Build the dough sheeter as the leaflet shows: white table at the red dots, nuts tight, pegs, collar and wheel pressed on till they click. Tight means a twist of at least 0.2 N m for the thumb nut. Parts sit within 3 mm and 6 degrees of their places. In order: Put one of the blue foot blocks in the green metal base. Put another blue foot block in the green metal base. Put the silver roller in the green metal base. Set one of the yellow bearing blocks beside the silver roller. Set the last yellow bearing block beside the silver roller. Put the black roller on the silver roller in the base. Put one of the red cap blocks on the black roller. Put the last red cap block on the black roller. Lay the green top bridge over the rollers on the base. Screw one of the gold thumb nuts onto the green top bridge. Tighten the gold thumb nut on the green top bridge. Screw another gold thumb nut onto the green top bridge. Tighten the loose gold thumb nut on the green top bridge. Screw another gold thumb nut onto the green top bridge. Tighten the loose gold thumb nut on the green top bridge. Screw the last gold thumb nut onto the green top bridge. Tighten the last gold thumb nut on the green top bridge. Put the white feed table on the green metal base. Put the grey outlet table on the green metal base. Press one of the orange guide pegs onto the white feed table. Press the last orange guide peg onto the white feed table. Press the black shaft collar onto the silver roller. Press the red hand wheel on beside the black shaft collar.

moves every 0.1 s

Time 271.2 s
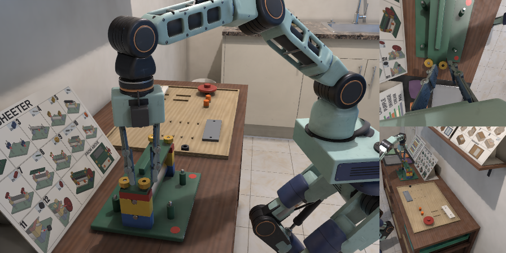C526 R477597393500600499598500521033e542524452

R500500501501443500500
R500500500500442500500
R500501500500441500500
R501503500500443500500
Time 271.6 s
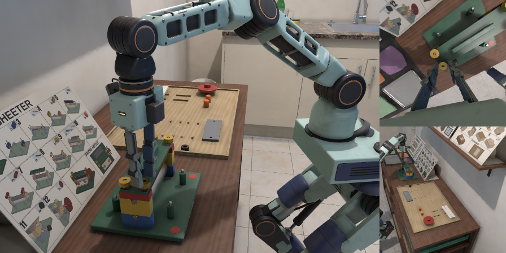C526 R477597394500600500538500593033e540526455

R500505500500445500500
R500508500500459500500
R500509500500474500479
R500507499500487501500
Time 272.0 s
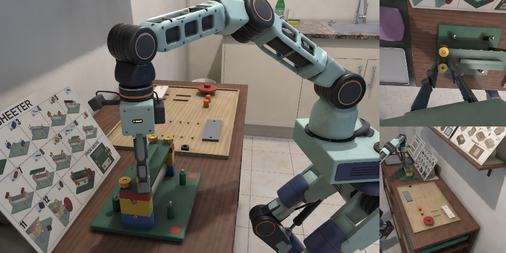C526 R477600394501600500487500599033e538528457

R500503500
R500501500500500500500
hold
hold
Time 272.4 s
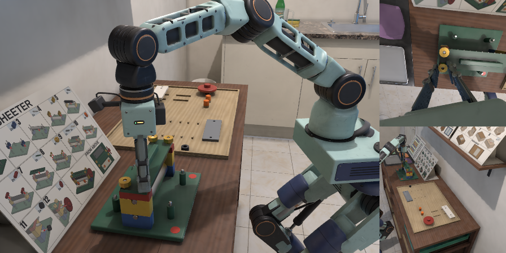C526 R477601394500600500484500599026e538528457

hold
hold
R500500499500518500500
R500500499500537500500
R500500499500550500500e503497497
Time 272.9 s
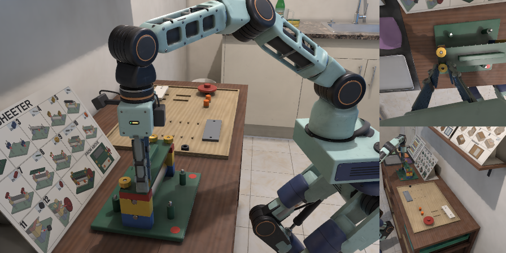C526 R477601394500600500510500599026e538527456

R500500499499556500500
R500500499499559500500
R500500499499558500500
R500500499499558500500
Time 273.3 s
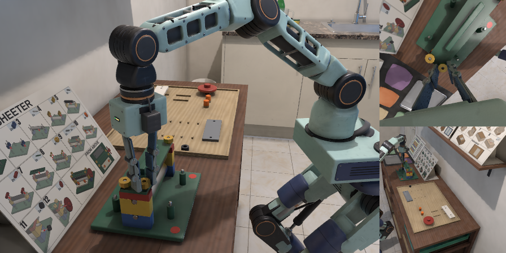C526 R477601394500600500582500558026e541525454

R500500499499559500500
R500500498499559500500
R499500498500559500500
R499500498500559500500
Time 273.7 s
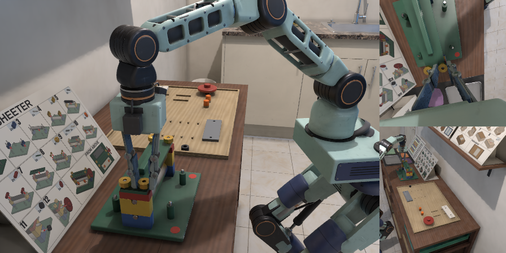C526 R477601394500600500596500474026e543523450

R499500499499559500500
R499500499499559501500
R499500499499559500500
R499500499500559500500
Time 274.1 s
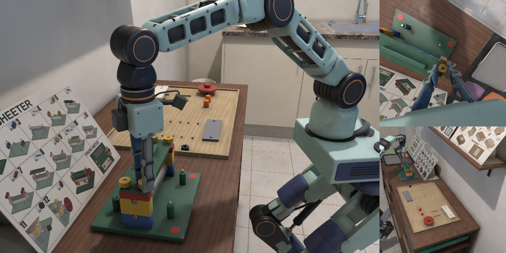C526 R477601394500600500542500409026e546522447

R499500499500560500500
R499500499500559501500
R499500499500558501500
R499500499499559500500e504499495
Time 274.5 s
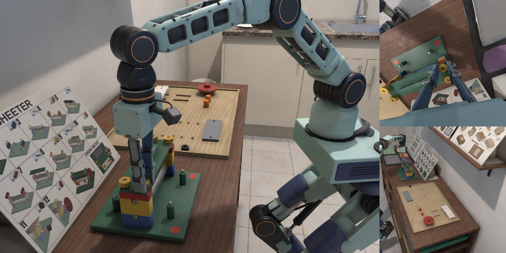C526 R477601394500600501467501406025e549521443

R499500499499560500500
R499500499500559500500
R499500500500559501500
R499500500500559501500
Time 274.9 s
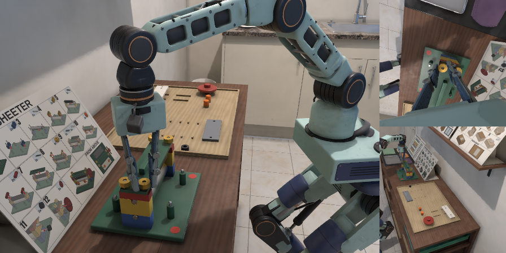C526 R477601394501600500403501476025e551521440

R499500500500558500500
R499500500500552500500
R500500500500545501515
R500499500500526501507
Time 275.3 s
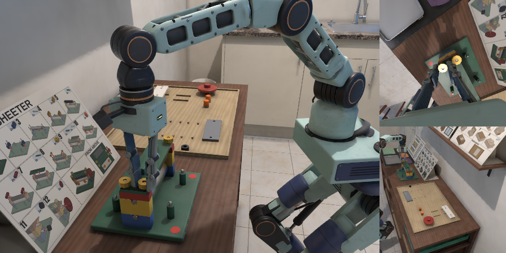C526 R477601394500600500414500551025e553521436

R500499500500509500500
hold
hold
hold
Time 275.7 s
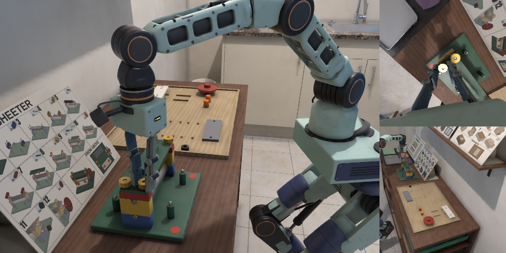C526 R477601394500600500419500558031e553521436

R500500500
hold
hold
hold
R500496500500492500500
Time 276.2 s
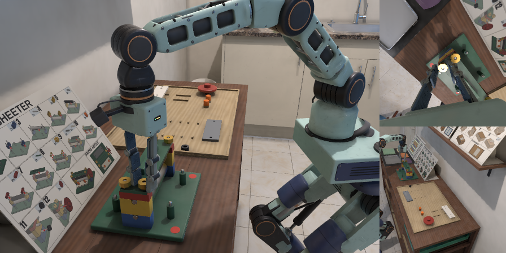C526 R477601394500600500418500558033e553521436

R500492500500481500500
R500491500500465500500
R500493500501451500500
R500496500500443500500
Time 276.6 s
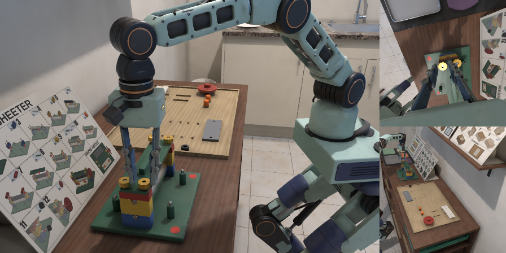C526 R477597393500600500400500502033e552521438

R500499500500442500500
R500500501500442500500
R500500500500442500500
R500500500500441500500
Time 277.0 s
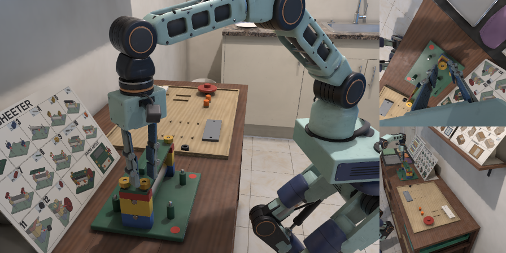C526 R477597394500600500434500425033e550521442

R500500500500442501500
R500500500501443501500e493501511
R500500500501443500500
R499501500500442500500
